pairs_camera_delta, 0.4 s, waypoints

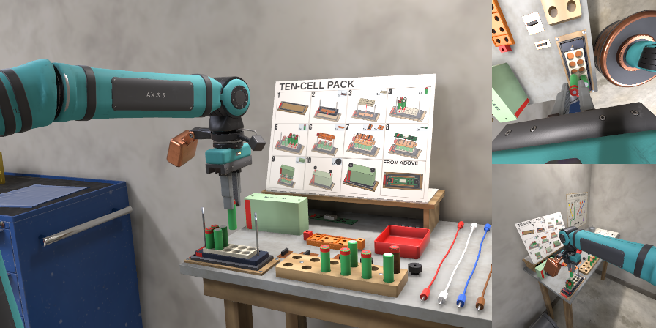R -30 82 1083, 6 98 18, -51 19 -84, 17. Base. Camera 412, -7 -98 -19

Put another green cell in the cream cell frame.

position x=+0 y=+30 z=+7 rotation rx=+0.3 ry=-0.1 rz=+0.0 grip=-7 | base forward=+0 left=+0 turn_left=+0.0
